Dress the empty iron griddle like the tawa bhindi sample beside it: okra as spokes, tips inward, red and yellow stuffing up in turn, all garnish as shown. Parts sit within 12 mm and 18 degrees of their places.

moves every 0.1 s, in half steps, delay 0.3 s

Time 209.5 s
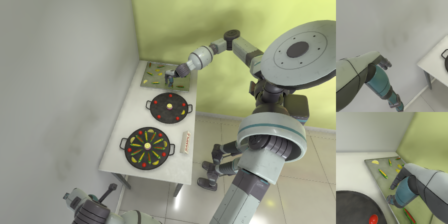C555 R508745502489599496458499591010t521536653i523580655m509554593e625665533 L422692275500600500592500461119t521513652i530370654m506370654e539690228

R460500609502530501500e463502492
R462502610502528501500e459504491
R463500608502524501500e458504488
R464502604502522501500e458504488
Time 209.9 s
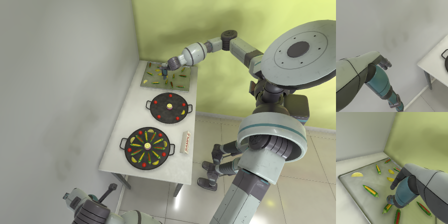C555 R498745525488599498480499598010t521536653i523580655m509554593e619665532 L422692275500600500592500461119t521513652i530370654m506370654e539690228

R471506589502518501500
R478520567502512501500
R486518542504506501500
R494512517
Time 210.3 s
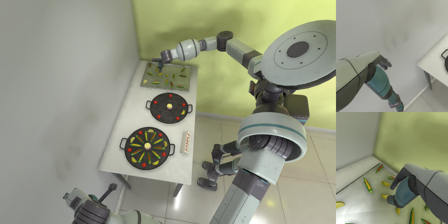C555 R490745547488599500498500600010t521537653i523580655m509554593e610665530 L422692275500600500592500461119t521513652i530370654m506370654e539690228

hold
hold
hold
hold
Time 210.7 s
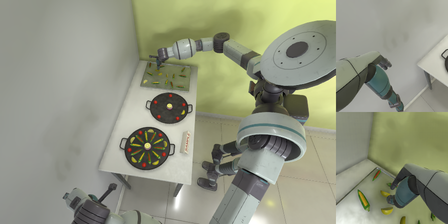C555 R487748557488599502504499600010t521537653i523580655m509554593e606668528 L422692275500600500592500461119t521513652i530370654m506370654e539690228

R494508504t500498500i499502500
R490514511500502500500
R487524513
R489528509500502500500
